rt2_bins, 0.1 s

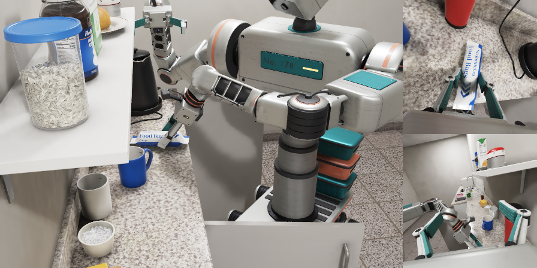R 341 -356 359, 73 68 -7, 68 -73 2, 144. L 412 -294 36, 16 -57 -81, -80 -55 22, 49. Camera 1307 580 711, -69 -55 -47, -61 79 -3

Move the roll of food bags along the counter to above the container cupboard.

0 128 128 128 128 128 128 0 128 128 128 128 128 128 127
